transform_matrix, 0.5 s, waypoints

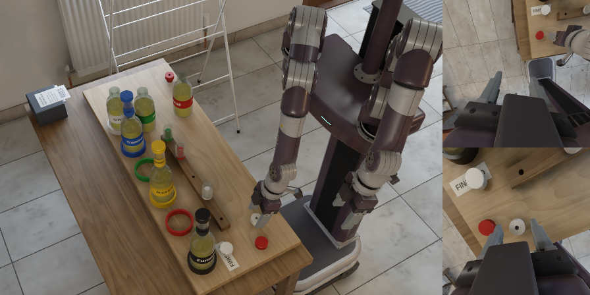R 393 113 73, 25 -7 -97, -27 -96 0, 60. L 304 347 336, 19 -8 -98, -35 -94 1, 60. Base. Camera 986 795 1478, -35 -53 -77, -86 51 4
right matrix: 0.930 -0.267 0.252 0.393 -0.259 -0.964 -0.068 0.113 0.261 -0.002 -0.965 0.073; gripper: 0.060
left matrix: 0.917 -0.350 0.189 0.304 -0.341 -0.937 -0.077 0.347 0.204 0.006 -0.979 0.336; gripper: 0.060
base: 0.000 0.000 0.000

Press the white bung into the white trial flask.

right matrix: 0.930 -0.267 0.253 0.394 -0.258 -0.964 -0.066 0.114 0.262 -0.004 -0.965 0.060
left matrix: 0.917 -0.350 0.189 0.305 -0.342 -0.937 -0.077 0.347 0.204 0.006 -0.979 0.336
